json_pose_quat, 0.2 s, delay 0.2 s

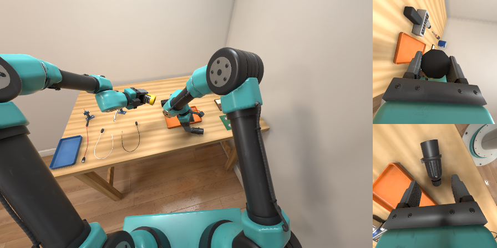R 587 -62 64, -10 -31 -95, -95 30 1, 68. L 667 188 224, 69 -59 -42, 23 -37 90, 52. Camera 48 -5 698, 65 -4 -76, -7 -100 0
{"right": {"position": [0.587, -0.062, 0.064], "rotation": [0.135, 0.584, -0.795, 0.094], "gripper": 0.068}, "left": {"position": [0.667, 0.188, 0.224], "rotation": [0.475, 0.786, 0.301, 0.259], "gripper": 0.052}}

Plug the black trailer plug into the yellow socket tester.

{"right": {"position": [0.582, -0.075, 0.025], "rotation": [0.133, 0.584, -0.795, 0.097], "gripper": 0.056}, "left": {"rotation": [0.475, 0.786, 0.301, 0.258], "gripper": 0.042}}
